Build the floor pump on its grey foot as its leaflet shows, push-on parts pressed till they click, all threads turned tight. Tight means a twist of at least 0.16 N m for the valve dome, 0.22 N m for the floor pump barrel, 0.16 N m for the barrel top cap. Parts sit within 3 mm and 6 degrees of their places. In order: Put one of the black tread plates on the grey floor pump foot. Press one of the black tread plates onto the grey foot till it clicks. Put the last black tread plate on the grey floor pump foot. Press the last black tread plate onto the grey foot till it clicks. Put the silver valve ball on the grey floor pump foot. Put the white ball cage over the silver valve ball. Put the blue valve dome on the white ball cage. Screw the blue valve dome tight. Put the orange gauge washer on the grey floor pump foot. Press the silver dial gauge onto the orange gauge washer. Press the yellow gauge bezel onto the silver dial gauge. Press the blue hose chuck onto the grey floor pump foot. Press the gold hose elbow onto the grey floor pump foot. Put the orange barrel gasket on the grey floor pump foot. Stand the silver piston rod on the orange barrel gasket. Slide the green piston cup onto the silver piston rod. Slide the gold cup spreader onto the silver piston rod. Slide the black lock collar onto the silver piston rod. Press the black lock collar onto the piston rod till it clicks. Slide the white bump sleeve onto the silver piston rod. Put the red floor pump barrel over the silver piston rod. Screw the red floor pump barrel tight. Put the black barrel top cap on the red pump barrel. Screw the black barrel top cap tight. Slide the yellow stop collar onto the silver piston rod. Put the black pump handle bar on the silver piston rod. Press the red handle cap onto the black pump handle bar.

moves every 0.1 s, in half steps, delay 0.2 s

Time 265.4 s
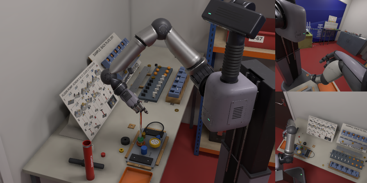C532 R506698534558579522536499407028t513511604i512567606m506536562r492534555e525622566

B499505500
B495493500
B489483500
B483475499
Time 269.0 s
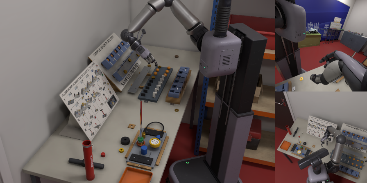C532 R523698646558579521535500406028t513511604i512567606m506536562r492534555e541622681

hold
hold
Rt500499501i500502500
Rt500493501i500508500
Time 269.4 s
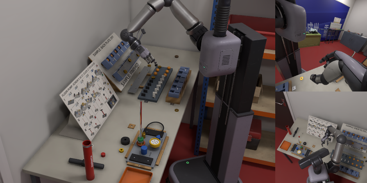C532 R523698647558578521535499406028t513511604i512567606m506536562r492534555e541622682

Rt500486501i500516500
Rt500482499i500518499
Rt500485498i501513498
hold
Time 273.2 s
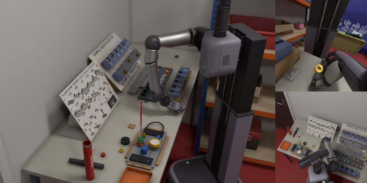C532 R560780646522585548592500460023t513514590i513565591m505536562r492534555e522673649

R502504500t500498500i500499500m500500501r500500501
Rt500502500i500496500
R500504500t500503501i500496501
Ri500496501
Rt500504501i501496501
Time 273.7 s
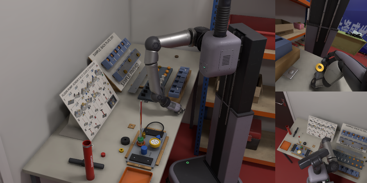C532 R560781646521585548592500460021t514515590i514561591m505537562r492534555e522674649

Rt500504500i501495500
Rt499504500i500495500
Rt499504500i500495500
Rt499504500i500496500
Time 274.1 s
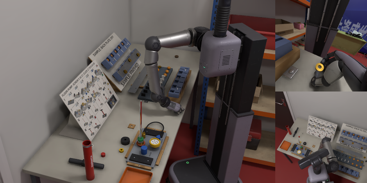C532 R560781646521585548592500460016t515517591i515557591m505537562r492534555e522674649

Rt499500500i500500501
Rt499502499i500498499m500500499r500500499
Rt499505498i501495498m500500497r500500497
Rt499507498i501494497
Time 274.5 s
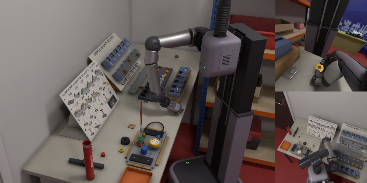C532 R560781646521585548592500460011t515520590i515553591m505537562r492534555e522674649

R502502500t499506498m500500497
R502496500m500500497r500500498
R502488500r500500498
R502478500
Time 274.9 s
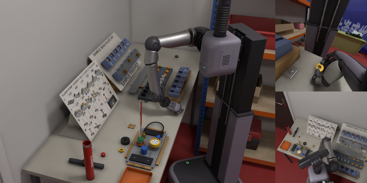C532 R560781646521585548592500460010t516522591i515553591m505537559r492534552e522674649

R502466500t499502498i501495498m500500497r500500498
R502458498t499500499i501497499r500500498
R502454498r500501498
R502462498
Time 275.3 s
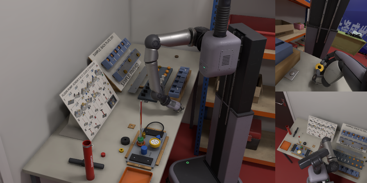C532 R560778646521585548592500460010t515522591i515554592m505537556r492534550e522672649

Rt500503499i500495499
R502488500
hold
hold
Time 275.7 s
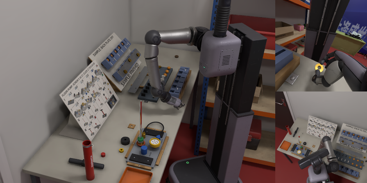C532 R560773646521585548592500460010t515522591i515553592m505537554r492535549e522666650

hold
R489482483500512500500
R474464464500524502500t500502499m500500501r500500501
R461446446500536502500i501496498m500500502
R454434435500544502500r500500502
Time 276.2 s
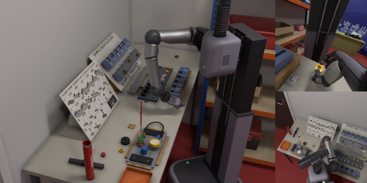C532 R560772646522585548591500459010t515522591i515553592m505537554r492535549e522665650

R448428429500550502500t500501498
R446424427500552500500m500500501e506446530
R444424425500552500500e509448527
R446424425500552500500
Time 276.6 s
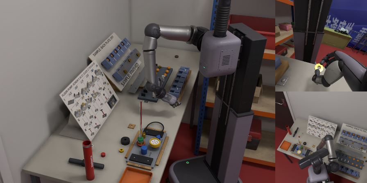C532 R553763636531585542580501440010t515522591i515553592m505537556r492535550e522658656

R444426425500552500500
R444428425500552500500
R444430423502552500500
R444430423502552500500
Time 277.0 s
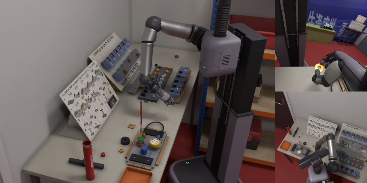C532 R545751624541585532559501420010t515522591i515553592m505537557r492535551e523650660

R444430421502552502500
R444430421500552500500
R444432421500552500500
R444432421500552500500
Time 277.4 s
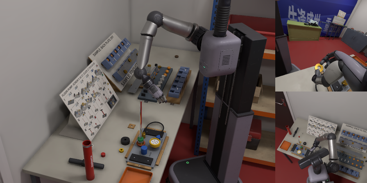C532 R536740612548585520534503406010t515522591i515553592m505537557r492535551e525644662

R444434421502552500500
R444432421502552502500
R444432421500552502500
R444432421500552502500
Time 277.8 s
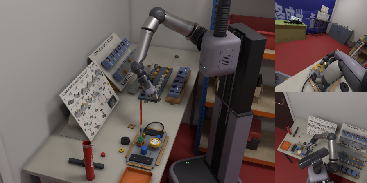C532 R527729599552585506506503400010t515522591i515553592m505537557r492535551e528639662

R446434421500552500500
R446432421500552500500e532466460
R446432421500552500500e537468454
R446432421502552502500e539470450
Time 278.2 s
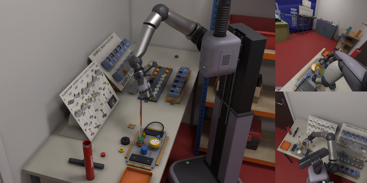C532 R517718586551585492478504403010t515522591i515553592m505537557r492535551e531634658

R448436423502552502500e539474448
R454444429500548502500e537480448
R465476446500536502500
R478506465500522502500
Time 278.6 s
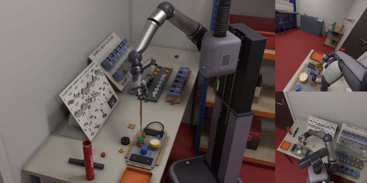C532 R508708573547586479451505413010t515522591i515553592m505537557r492535551e537629650

R489520481500512500500
hold
hold
hold
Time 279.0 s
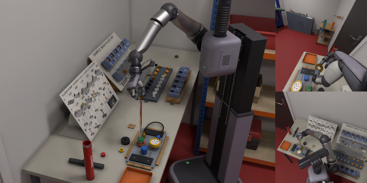C532 R504706566543586472439505421010t515522591i515553592m505537557r492535551e539629644

hold
hold
R502500500
hold
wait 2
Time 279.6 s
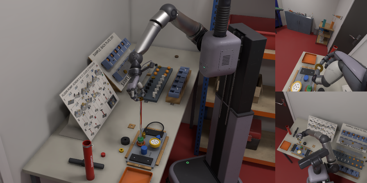C532 R503707565542586471437505422010t515522591i515553592m505537557r492535551e539630644

R504500500
hold
R504502500
R502502500
R502506500
R502510500
R502512500
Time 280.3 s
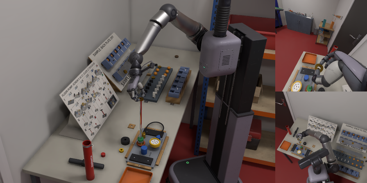C532 R504708566542586471437505422010t515522591i515553592m505537557r492535551e539630644

R502512500
R502510500
hold
hold
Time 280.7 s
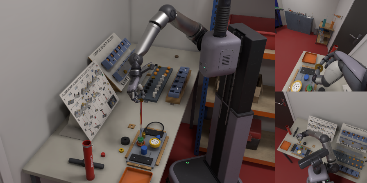C532 R503710566542586471437505422010t515522591i515553592m505537557r492535551e538631644

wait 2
R502500500502500502500
R502504500
R502512500
R502524500
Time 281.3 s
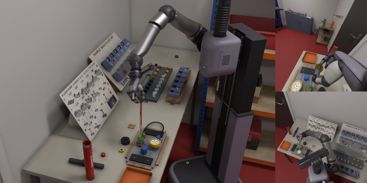C532 R504711566542586471437505422010t515522591i515553592m505537557r492535551e538631644

R502542500
R502558500
R502578500
R502594500
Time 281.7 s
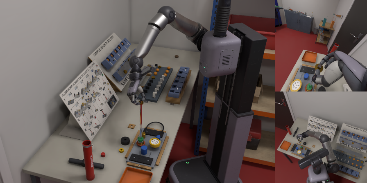C532 R504714566542586472437505422010t515522591i515553592m505537557r492535551e536633644

R502610500
R502622500
R502628500
R502630500
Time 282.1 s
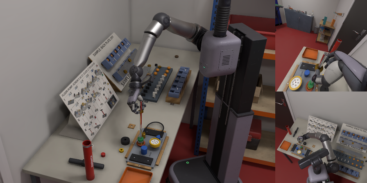C532 R504728566542586472437505422010t515522591i515553592m505537557r492535551e530643645

R502626500
R504620500
R504606500
R504588502
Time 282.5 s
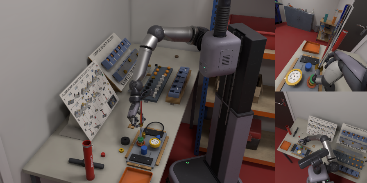C532 R503746566542586472438505422010t515522591i515553592m505537557r492535551e524660645

R502564500
R502544500
R502526500
R502514500
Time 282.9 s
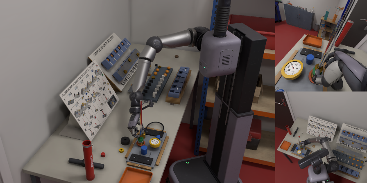C532 R504764566542586472437505422010t515522591i515553592m505537557r492535551e523674644

hold
hold
hold
Rt499501500i500497499
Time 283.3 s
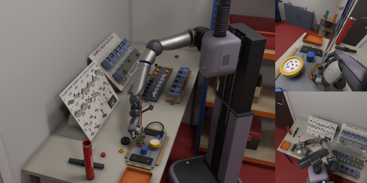C532 R504767566542586472437505422010t515521591i515553592m505537557r492535551e524677644

Rt500501500i500499500
Rt500499500i500501500
Rt500497500i500502500
Rt500495501i500504500
Rt499495500i499505500
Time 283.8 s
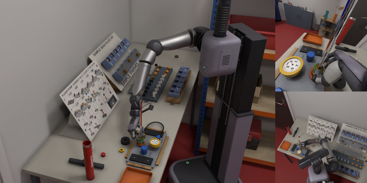C532 R504767566542586472437505422011t516522591i515553592m505537557r492535551e524677644

Rt498495500i498511500m500500502r500499502
Rt498498499i498511499m500500504r500499503
Rm500500504r500499504
Ri500501500m500500503
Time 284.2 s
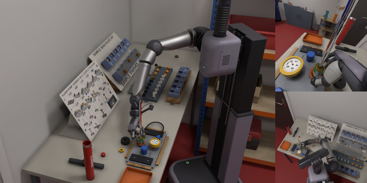C532 R504767566542586472437505422018t515516591i515557592m505537557r492535551e524677644

R500496500i500498500
R487488509m500500501
R473476521e498476504
R464458536500504500500
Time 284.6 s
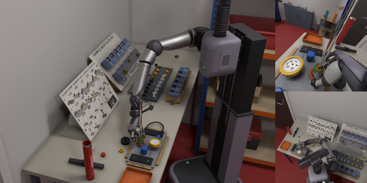C532 R504767566542586472437505422023t513515590i513565591m505537562r492534555e524677644

R465446546500508500500
R473444549500510500500
R480450543500510500500
R488464529
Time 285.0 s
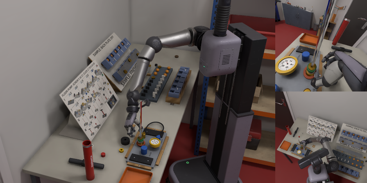C532 R499762570541586471436505423022t513515590i513564591m505537562r492534555e523672646

hold
hold
hold
hold
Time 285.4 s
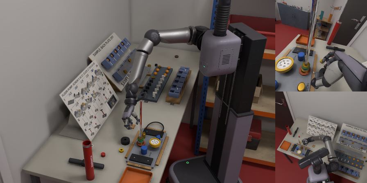C532 R496756576540586469433505426022t513515590i513564591m505537562r492534555e521666652

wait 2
Rt500500501i500500502
Rt500496507i499506508
Rt501488513i499515513
Rt501479512i499520510
Rt500480506i501514505
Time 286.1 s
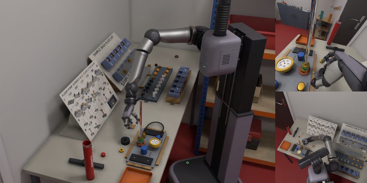C532 R496756576540586469433505426024t513514592i513566595m505537562r492534555e521666652

Rt499488500i501509499
Rt499494498i501504499
Rt499497499
Ri500501500
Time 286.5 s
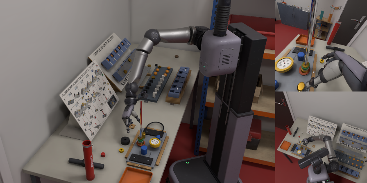C532 R496756576540586469433505426055t514493604i512586605m505537562r492534555e521666652

R503492510500504500500t499512502i499487502
R508478533498510500500t500517502i500483502
R515464563498518500500t500515501i500486501
R521456595498526500500t500509500i500491500
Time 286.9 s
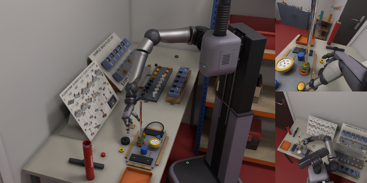C532 R496756576540586469432505426057t513492604i513586605m505537562r492534555e521665653

R527458622498532500500t500502500i500497500
R533468636496536500500t500504500i500497500
R536480644496538500500
R536488646496538500500t500499500
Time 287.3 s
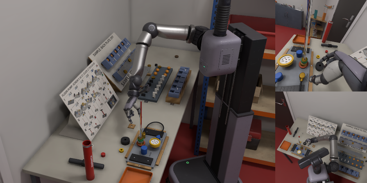C532 R498750589536586464423504436034t513507605i513570606m505537562r492534555e519662672

R536494648498538500500t500498500
R534496648498538500500t500503499i500495499m500500499
R536498648498538500500t500498500i500501500m500500501
R536498648496538500500t500504500i500495500m500500499e631528635
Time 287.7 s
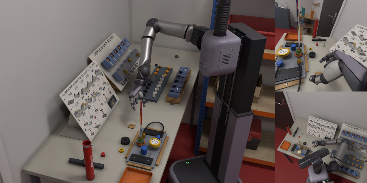C532 R503748612527585455412503453032t513508605i513569606m505537562r492534555e527668703

R536500648496538502500t500501500i500502500m500500501e645528622
R534500648498538502500e662530607
R534500646498538500500
R536500646498538500500
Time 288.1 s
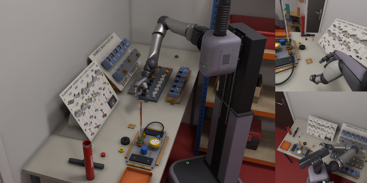C532 R508748636516584449404502473028t513510605i513566605m505537562r492534555e546672725

R536500644496538500500
R536502646496538500500
R534502648498538500500
R534500650498538500500
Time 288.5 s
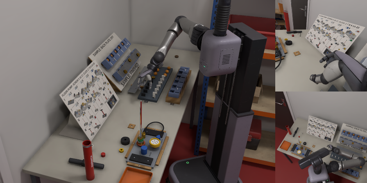C532 R513748660505584445400502493029t513510605i513569605m505536563r492534555e575677738

R532500650498538500500
R532500650498538500500
R532500648498538502500
R534502648500540502500
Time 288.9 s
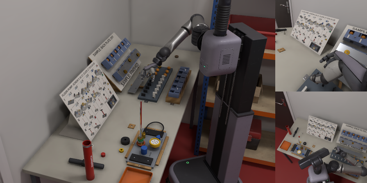C532 R518748684493582444401502514029t513510605i513569605m505536563r492534555e598673739

R534506646500540502500
R534510646498538500500
R532516646498538500500
R532520646498538502500
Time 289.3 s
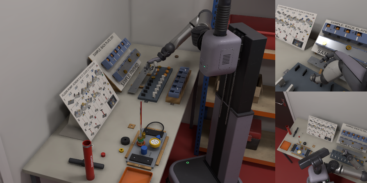C532 R523749707481582446406501535029t513510605i513569605m505536563r492534555e609666736

R532524644500540502500
R532526642500540502500
R532528642500538502500
R532530642500538502500e490520505
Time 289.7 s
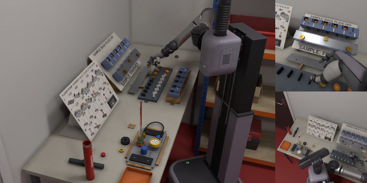C532 R527752731469581450416501554029t513510605i513569605m505536563r492534555e612664735

R530532642500538502500e484524507
R530530642500540502500e475532511
R530530642500540502500e469536512
R530530642500540502500
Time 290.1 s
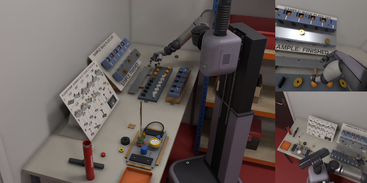C532 R532756754459580457429501570029t513510605i513569605m505536563r492534555e611667736

R530530638502538502500
R529532630502536502500
R522536607502530502500
R514546571502520502500
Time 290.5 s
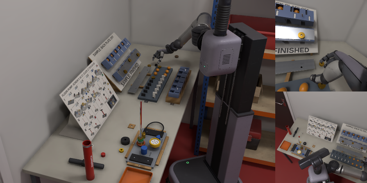C532 R536761775450579465443501582029t513510605i513569605m505536563r492534555e606672737

R504544538
R499532514
hold
hold
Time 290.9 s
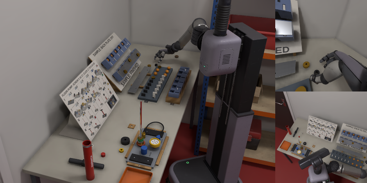C532 R540769792444578473456500590029t513510605i513569605m505536563r492534555e599682738

R500502498
hold
hold
hold
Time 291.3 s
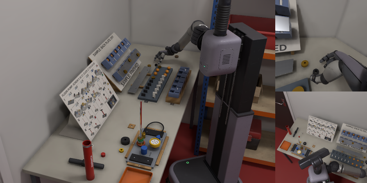C532 R540771792444578474457500590029t513510605i513569605m505536563r492534555e598684738

hold
hold
R498496496
R496496496
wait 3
R498510498t500505500i500495500
R498524496
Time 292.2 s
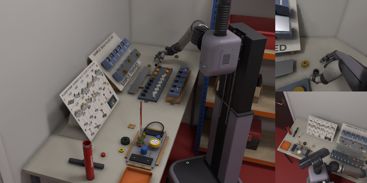C532 R540771792444578474457500590029t513510605i513569605m505536563r492534555e598684738

R498532498i500495500
R498532496t500503500i500497500m500500499
R498524496t500507499i501493499m500500497r500500498
Rt500502500i500498500m500500499r500500501
